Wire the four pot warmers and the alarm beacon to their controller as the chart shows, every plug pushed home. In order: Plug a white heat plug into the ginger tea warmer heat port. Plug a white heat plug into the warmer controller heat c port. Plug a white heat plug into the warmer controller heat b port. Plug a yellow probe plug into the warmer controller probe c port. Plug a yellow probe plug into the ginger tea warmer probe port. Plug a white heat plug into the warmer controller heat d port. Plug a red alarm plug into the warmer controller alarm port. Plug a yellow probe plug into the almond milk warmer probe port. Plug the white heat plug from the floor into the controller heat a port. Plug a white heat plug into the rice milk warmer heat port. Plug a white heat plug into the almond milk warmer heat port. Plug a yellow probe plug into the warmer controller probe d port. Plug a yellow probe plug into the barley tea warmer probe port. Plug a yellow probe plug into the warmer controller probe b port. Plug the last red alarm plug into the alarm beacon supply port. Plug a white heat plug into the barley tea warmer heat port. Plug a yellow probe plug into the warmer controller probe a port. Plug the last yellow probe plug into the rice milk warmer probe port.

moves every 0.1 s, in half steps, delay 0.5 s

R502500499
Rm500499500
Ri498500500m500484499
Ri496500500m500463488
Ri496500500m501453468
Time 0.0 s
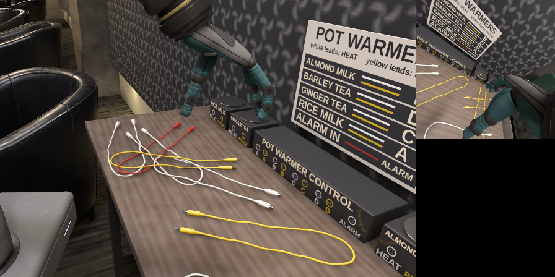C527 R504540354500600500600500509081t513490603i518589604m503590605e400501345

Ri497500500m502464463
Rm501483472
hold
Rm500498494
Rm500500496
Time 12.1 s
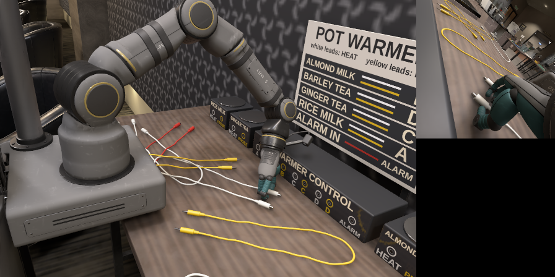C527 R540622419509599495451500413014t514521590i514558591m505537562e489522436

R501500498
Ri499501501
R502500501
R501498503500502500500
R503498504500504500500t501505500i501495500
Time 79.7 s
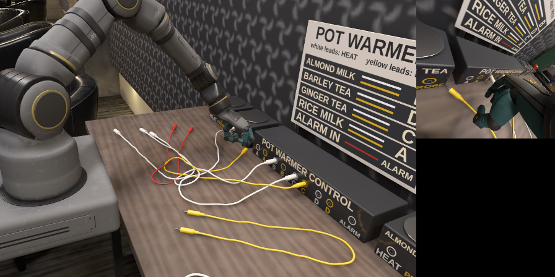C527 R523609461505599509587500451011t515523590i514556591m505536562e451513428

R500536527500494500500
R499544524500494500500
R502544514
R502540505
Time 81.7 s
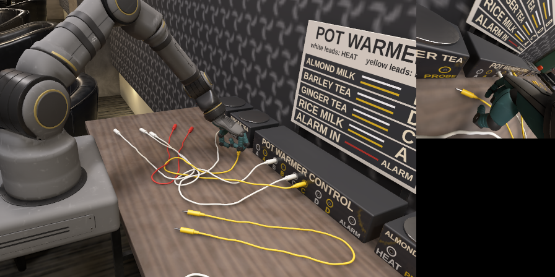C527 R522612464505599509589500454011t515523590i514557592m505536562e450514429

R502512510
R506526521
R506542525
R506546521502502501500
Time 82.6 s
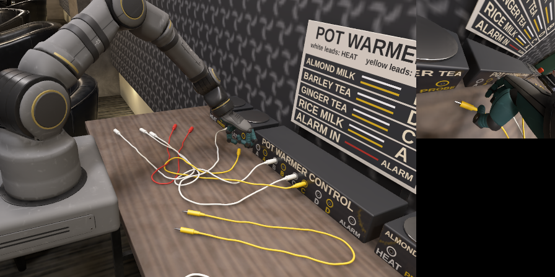C527 R526614467505599509589500454011t515523590i514557591m505536562e453520431

R500512500500476500500
R498514499
R500510500500490500500
R500506500
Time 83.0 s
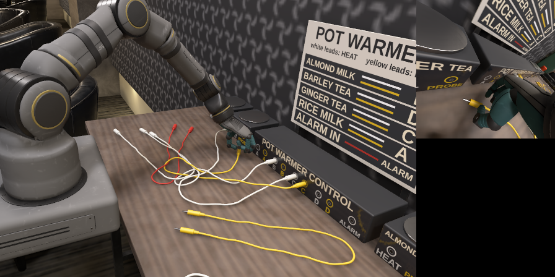C527 R526617468505599510588500453011t515523590i514557591m505536562e454522432

hold
R501500498
Rt500505500i501496500
hold
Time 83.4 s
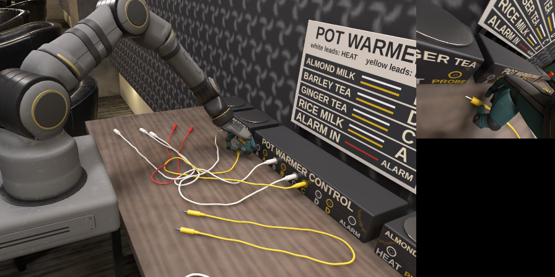C527 R526620468504599510593500463011t515523590i514557591m505536562e454522432

Ri501496500
Ri500496500
Ri500496500
Rt500501500i500496500
Rt500502500i501496500
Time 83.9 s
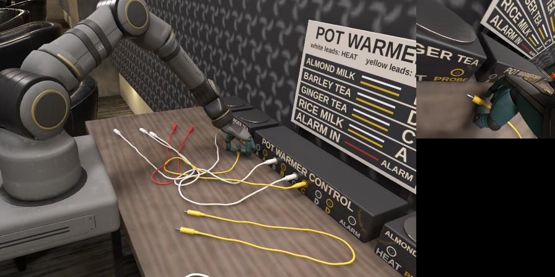C527 R526620468504599510593500463007t515526590i515554591m505536562e454522432

Rt500503500i501495500
Rt500503500
R501500498t500500499i500499499
Rt500503497i500497497m500500499
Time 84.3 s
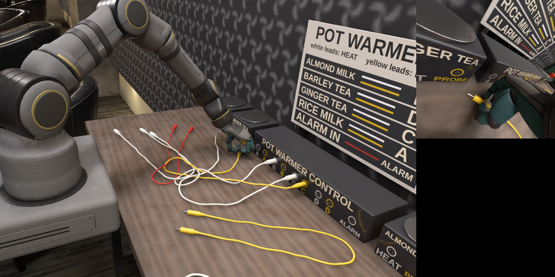C527 R526620468504599510593500463003t515528590i515550591m505536562e454522432

Rt500505496i500495496m500500497
hold
Rt501506498i501494498m500500497
Ri501494497m500500497
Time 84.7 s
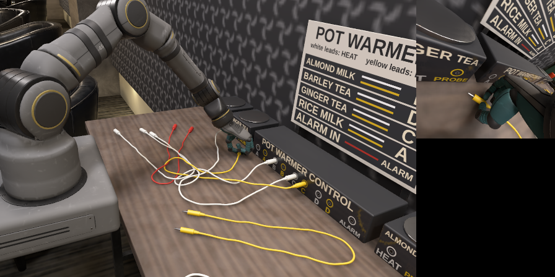C527 R526620468504599510593500463001t515528591i516548592m505536562e454522432

hold
Rm500500497
hold
Rt500503499i500497499m500500499
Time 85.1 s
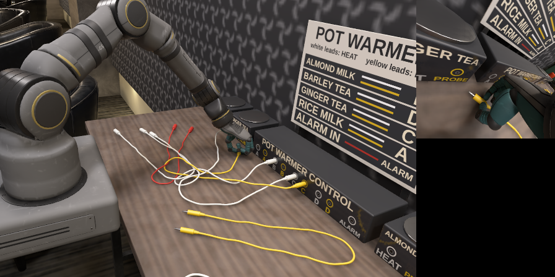C527 R526620468504599510593500463001t515528590i515548591m505536559e454522432

Rt500500499i500499500m500500502
Rt500499500i500501500m500500502
Rt500498500i500502500
Rt500497500i500503500
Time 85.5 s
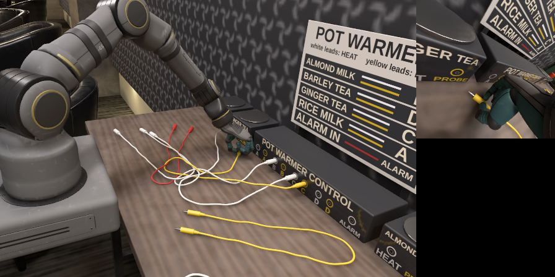C527 R526620468504599510593500463001t515528590i515547592m505536555e454522432

Rt500496500i499504500
Rt500498500i499505500m500500503
Rm500500504
Rm500500502
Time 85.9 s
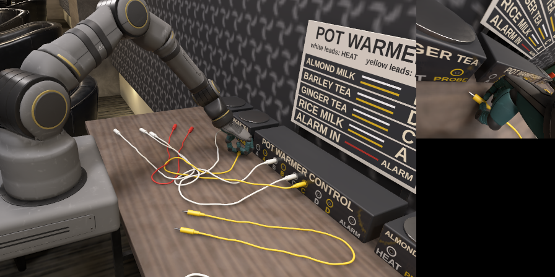C527 R526620468504599510593500463003t515527590i515549592m505536557e454522432

Rm500500502
R501502498m500500502
R501506498
R501506498t500505501i501495500
